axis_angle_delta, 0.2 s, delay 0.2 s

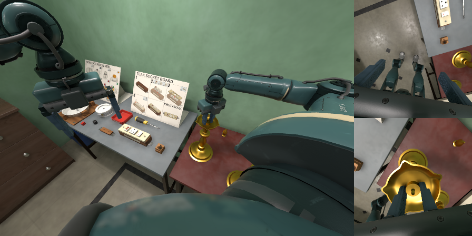R 368 -395 268, 0 0 -100, -19 -98 0, 28. L 416 14 442, 0 0 -100, 0 -100 0, 110. Base. Camera 99 -45 674, 61 -40 -68, -54 -84 0

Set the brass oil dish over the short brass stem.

right position: 0.0 0.0 -0.1; gripper: 4.4
left position: 0.0 0.0 0.0
